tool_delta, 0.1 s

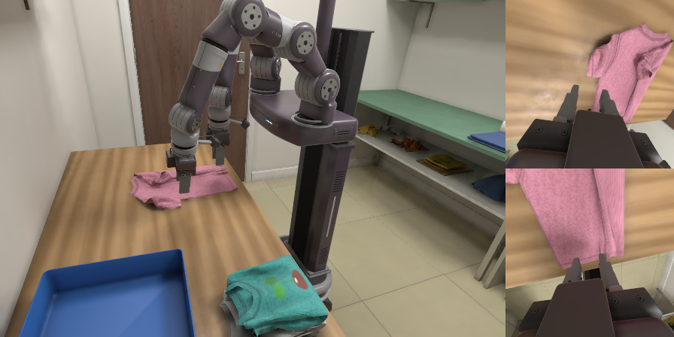R -96 454 955, -3 99 12, -36 -12 92, 34. L -180 450 768, -13 96 24, -34 -27 90, 41. Base. Camera 1326, 2 45 89, 100 -5 0

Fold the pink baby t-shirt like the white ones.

R488478505497501500500 L511499508502500500500 B500500500
